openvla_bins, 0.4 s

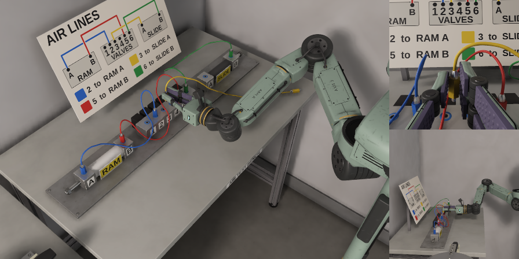R -84 -113 1405, -77 -44 46, 63 -54 55, 13. Base. Camera 1879, 0 -69 -72

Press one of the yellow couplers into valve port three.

127 129 131 135 127 127 1 128 128 128
